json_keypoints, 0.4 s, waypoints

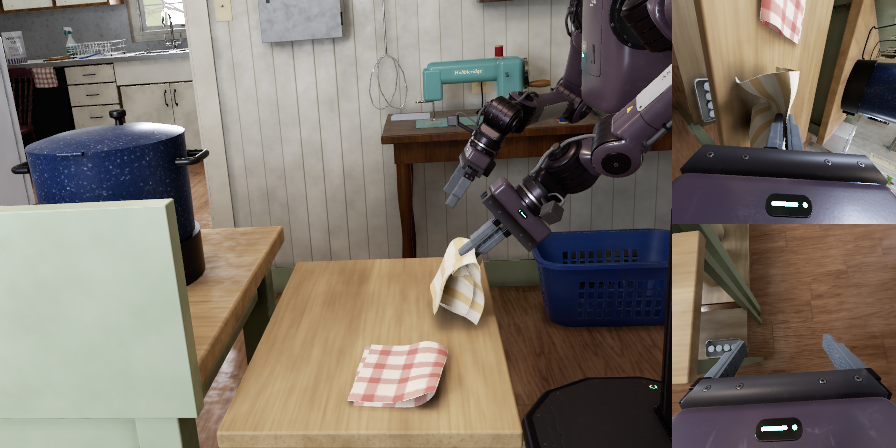R 403 -122 794, 56 0 -83, 0 -100 0, 110. L 392 359 827, 77 0 -64, 64 0 77, 3. Camera 449 1464 1224, 13 -95 -29, -99 -11 -8
{"right": {"points": [335.5, -122.0, 893.6, 403.0, -56.6, 794.6, 403.3, -186.6, 794.3]}, "left": {"points": [299.6, 358.0, 904.0, 399.1, 358.5, 835.9, 384.0, 358.5, 817.9]}}

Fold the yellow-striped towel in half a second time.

{"right": {"points": [335.8, -121.9, 893.4, 403.2, -56.4, 794.4, 403.5, -186.4, 794.0]}, "left": {"points": [355.0, 426.3, 934.5, 452.6, 419.1, 864.3, 439.7, 420.0, 849.1]}}
